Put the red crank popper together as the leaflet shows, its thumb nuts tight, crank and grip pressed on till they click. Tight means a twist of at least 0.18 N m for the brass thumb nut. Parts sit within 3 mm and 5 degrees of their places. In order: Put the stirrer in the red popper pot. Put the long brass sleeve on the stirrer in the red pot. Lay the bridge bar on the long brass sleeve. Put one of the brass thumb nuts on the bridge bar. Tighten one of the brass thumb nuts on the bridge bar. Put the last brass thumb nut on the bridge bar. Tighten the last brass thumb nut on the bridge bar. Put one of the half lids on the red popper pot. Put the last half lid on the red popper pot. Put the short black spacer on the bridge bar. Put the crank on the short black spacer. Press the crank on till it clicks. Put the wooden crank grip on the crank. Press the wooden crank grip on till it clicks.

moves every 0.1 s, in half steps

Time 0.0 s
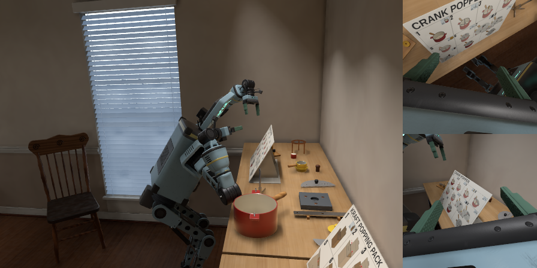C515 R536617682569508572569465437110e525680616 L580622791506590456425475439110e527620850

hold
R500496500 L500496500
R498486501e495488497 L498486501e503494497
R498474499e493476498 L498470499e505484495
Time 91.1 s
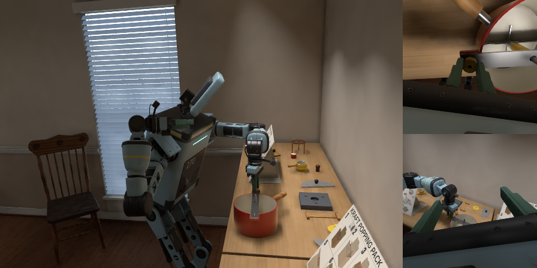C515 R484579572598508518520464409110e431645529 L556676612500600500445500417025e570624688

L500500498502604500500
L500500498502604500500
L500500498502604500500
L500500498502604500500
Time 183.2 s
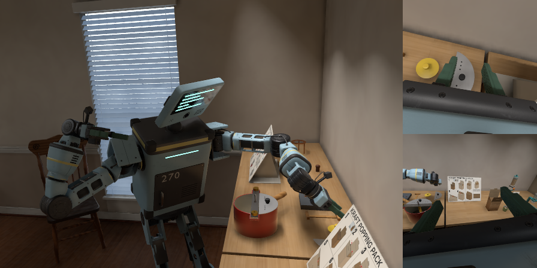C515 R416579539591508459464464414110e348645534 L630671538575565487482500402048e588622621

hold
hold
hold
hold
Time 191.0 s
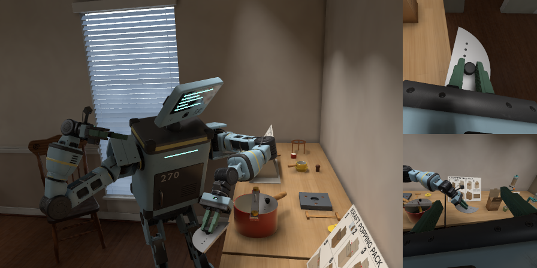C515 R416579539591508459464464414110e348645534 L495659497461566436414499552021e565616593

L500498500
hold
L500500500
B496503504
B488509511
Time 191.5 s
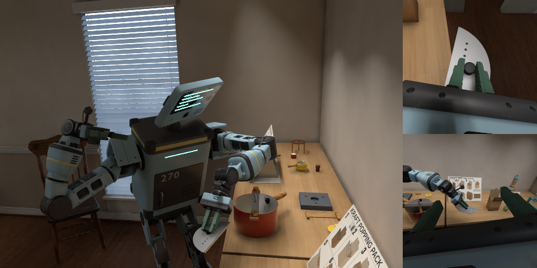C515 R417579539591508460465465413110e348645534 L496659498461566435414499551021e565616594

B480515519
B473521526
B466525533
B461529537
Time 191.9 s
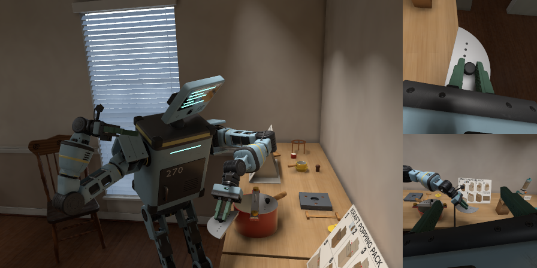C515 R427579553594508468472464411110e358645541 L509659519467566432410499543021e569616616

B458531541
B456532542
B455532543
B457532541
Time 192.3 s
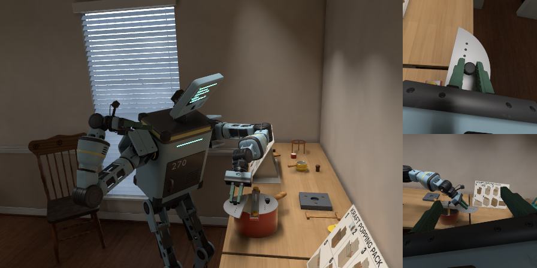C515 R440579575598508480484464408110e373645553 L526659552476565428405499531021e573616656

B460529539
B464526535
B470522529
B477517522
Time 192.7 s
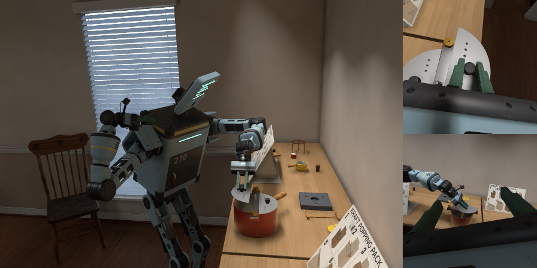C515 R448579593599508490493464407110e384645565 L535658579483565426402499521021e572616688

B485512515
B493506507
L501502496500500500500
hold
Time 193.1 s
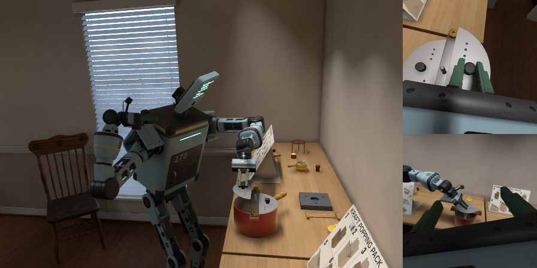C515 R449579596599508492495464407110e386645569 L537659584485565426402499519021e571616697

hold
hold
hold
hold
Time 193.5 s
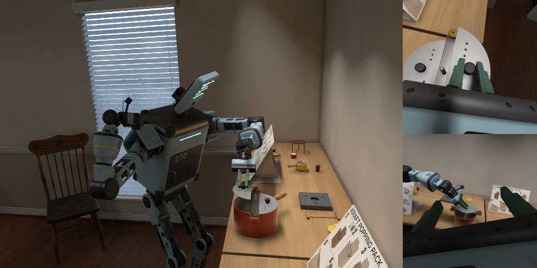C515 R449579596599508492495464407110e386645568 L537659584485565426402499519021e571616697

hold
L498520501
L499542502
L498550501
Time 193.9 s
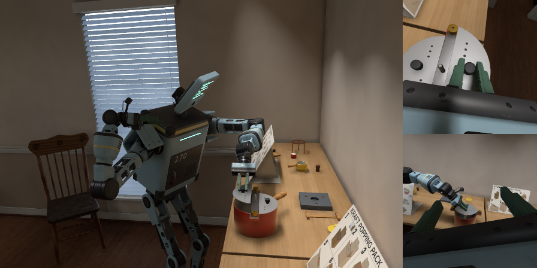C515 R449579596599508492495464407110e386645568 L537665584485565426402499519021e571618697

L500542500
L500526500
hold
hold
hold
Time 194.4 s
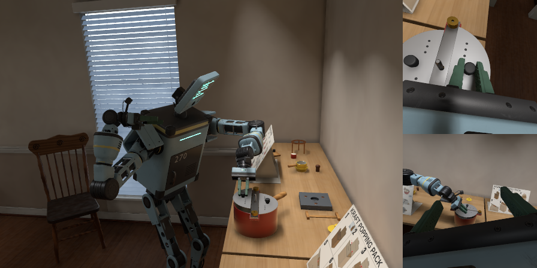C515 R449579596599508492495464407110e386645568 L537669584485565426402499519021e571622696

L500504500
L499510498
L499512498
L500510500
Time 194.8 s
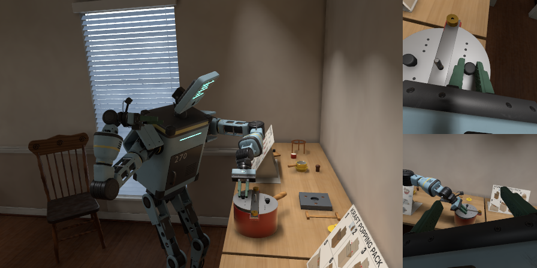C515 R449579596599508492495464407110e386645568 L536671583485565426402499519021e571623696

L500512500
L500516500
L500520500
L500520500
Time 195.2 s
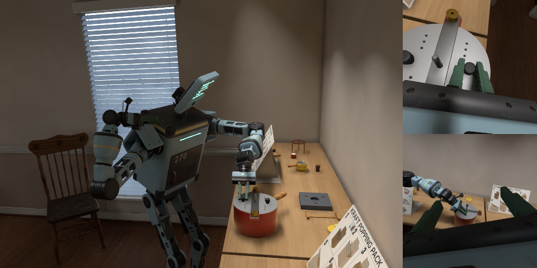C515 R449579596599508492495464407110e386645568 L536675583485565426402499519021e571625696

hold
hold
hold
L500500500500500500527
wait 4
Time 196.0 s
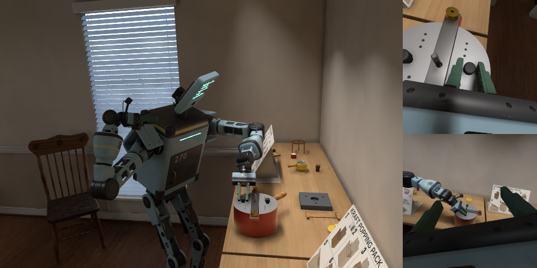C515 R449579596599508492495464407110e386645568 L536675583485565426402499519033e571626696

hold
hold
hold
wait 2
L501468510e505474509
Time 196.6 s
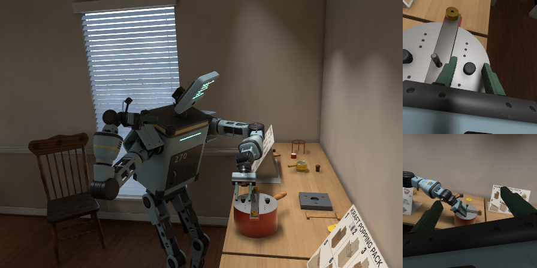C515 R449579596599508492495464407110e386645568 L536675584484565426402499519048e571626696

L503434518e509454518
L503410518e510446520
L502404514e507450519
L501394510e502446514
